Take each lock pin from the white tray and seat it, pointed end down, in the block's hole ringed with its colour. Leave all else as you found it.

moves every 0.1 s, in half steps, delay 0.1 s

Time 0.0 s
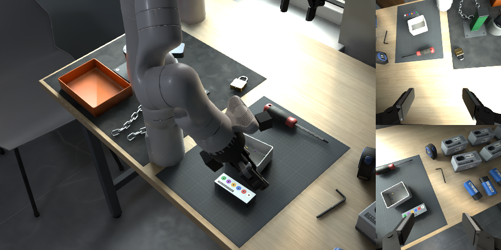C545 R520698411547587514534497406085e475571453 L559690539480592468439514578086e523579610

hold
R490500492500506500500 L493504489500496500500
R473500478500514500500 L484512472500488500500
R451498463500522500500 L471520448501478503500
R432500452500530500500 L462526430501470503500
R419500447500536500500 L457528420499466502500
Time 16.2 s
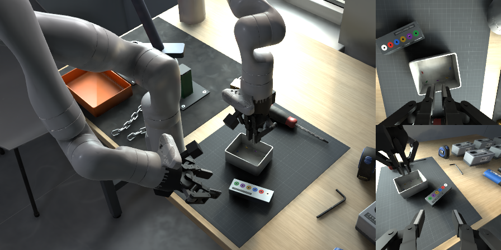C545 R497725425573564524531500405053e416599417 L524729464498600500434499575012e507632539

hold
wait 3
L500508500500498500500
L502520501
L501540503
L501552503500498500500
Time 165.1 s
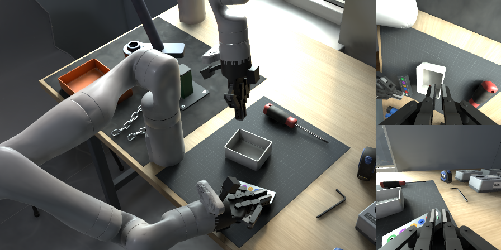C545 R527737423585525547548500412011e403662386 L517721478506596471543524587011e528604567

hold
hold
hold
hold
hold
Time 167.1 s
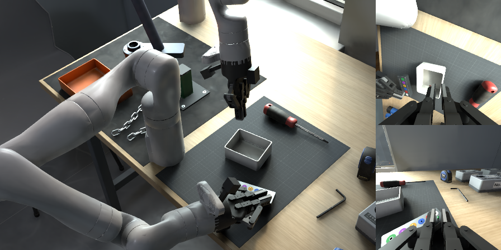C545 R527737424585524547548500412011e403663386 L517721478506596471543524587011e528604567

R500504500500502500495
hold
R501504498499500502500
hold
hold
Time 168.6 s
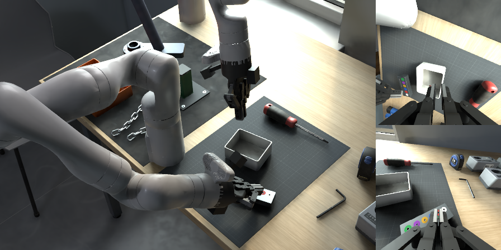C545 R522735428565566538560486422001e426616392 L517721478506596471543524587011e528604567

R483498520468478538500
R487500515474480533500
R489500513480482529500
R490500509484484528500
R490500511484486528500e619446572
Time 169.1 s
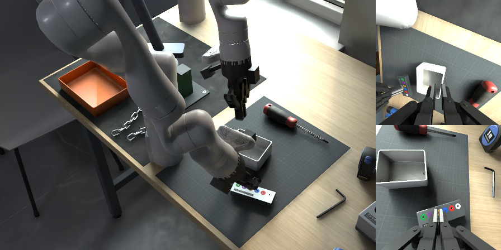C545 R518735433533590527578490438001e465588408 L517721478506596471543524587011e528604567

R492500510485486527500e604458573
R492500512485486525500e598466573
R492500510484486522500e587474574
R490502509484486522500e580480571
R490502509484486522500e577486572
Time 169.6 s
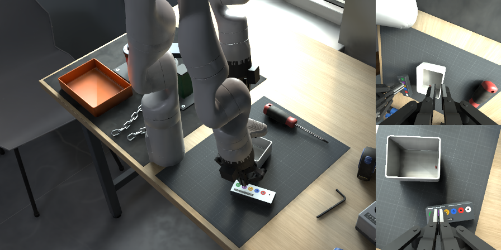C545 R516735435510598516586500449001e489580426 L517721478506596471543524587011e528604567

R492500510485488520500
R492500510487488521500
R494502506490492516500
hold
hold
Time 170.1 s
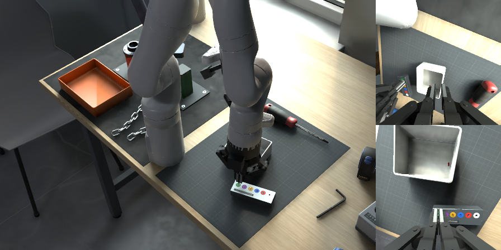C545 R514735438494600505590508457001e502579439 L517721478506596471543524587011e528604567

hold
hold
R500500500
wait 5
R500506500
R498510499
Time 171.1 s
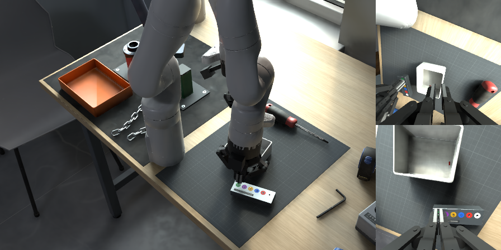C545 R514736438493600505590508457001e503579439 L517721478506596471543524587011e528604567

R497512501
R500510500
R500504500
hold
hold
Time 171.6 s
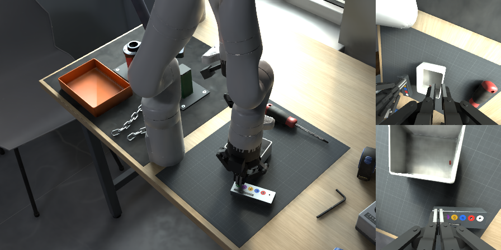C545 R514737438493600505590509457001e505581438 L517721478506596471543524587011e528604567

hold
hold
hold
R500500500500498500505
hold
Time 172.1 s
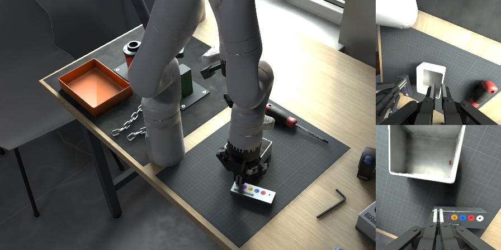C545 R514737438493600505590509457001e505581438 L517721478506596471543524587011e528604567

hold
hold
hold
hold
hold
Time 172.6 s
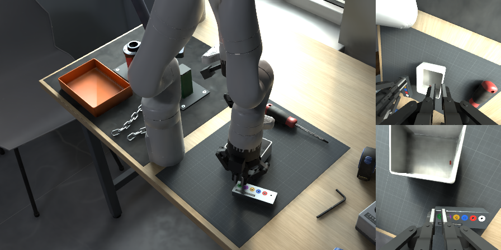C545 R514737438493600505590508458011e505580438 L517721478506596471543524587011e528604567

hold
hold
R500494500
R499486497502502501500
R495484490506508494500
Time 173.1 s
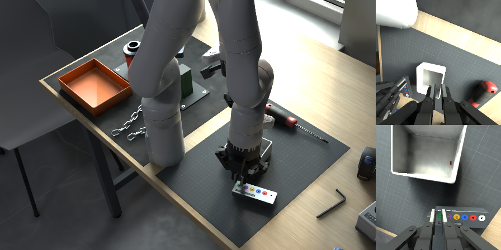C545 R514736437493600505590509457011e502579439 L517721478506596471543524587011e528604567

R490488486511514487500e437492462
R491490484514516484500e431496456
R491492484514514484500e429500453
R489492484512514483500
R488492485512514483500
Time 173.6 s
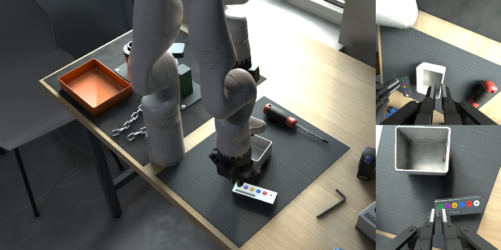C545 R511733433508598516584502446011e484578428 L517721478506596471543524587011e528604567

R490492486514514484500
R490494486514514484500
R489492484512516483500 L501502496502500501500
R487492481513518479500 L506504487506502502500
R488490479514518477500 L508506482508504501500
